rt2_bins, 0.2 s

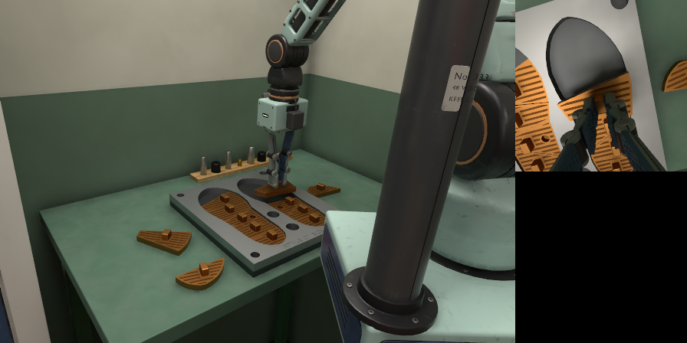R 436 206 925, 0 -1 -100, 61 -79 0, 12. Base. Camera -376 280 1284, 92 -3 -39, -1 -100 5

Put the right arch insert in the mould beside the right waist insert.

0 129 128 126 128 128 128 255 128 128 128
